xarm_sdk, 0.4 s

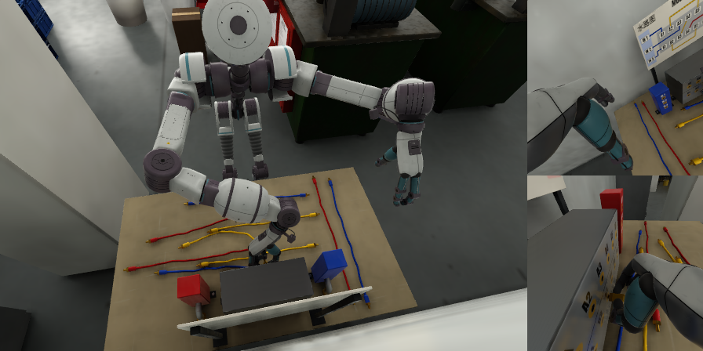R 838 -17 68, 54 9 -84, -9 -98 -17, 1, tips 19 40 133, 28 69 137, 9 55 79. L 734 383 417, 0 0 -100, -100 0 0, 119, tips 22 14 152, 30 -130 154, 6 -130 154. Base. Camera 1073 -98 1069, -54 13 -83, 19 98 3
right.set_servo_cartesian([838.3, -17.4, 68.1, -168.8, -31.2, -11.2])
right.set_gripper_position(9)
right.move_thumb(19.2, 40.1, 132.8)
right.move_index(27.7, 68.6, 136.8)
right.move_middle(8.6, 55.1, 78.7)
left.set_servo_cartesian([734.3, 383.4, 417.4, -179.9, 0.0, -90.0])
left.set_gripper_position(850)
left.move_thumb(21.5, 13.7, 151.9)
left.move_index(29.9, -129.7, 153.6)
left.move_middle(5.8, -130.2, 154.5)
base.move(0.0, 0.0, 0.0)

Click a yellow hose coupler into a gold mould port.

right.set_servo_cartesian([849.0, -17.6, 63.1, -168.7, -31.2, -11.2])
right.set_gripper_position(0)
right.move_thumb(26.5, 61.0, 122.7)
right.move_index(31.7, 45.4, 122.7)
right.move_middle(8.6, 56.1, 78.7)
left.set_servo_cartesian([736.6, 384.2, 415.7, -180.0, 0.0, -90.0])
base.move(0.1, 0.0, 0.0)
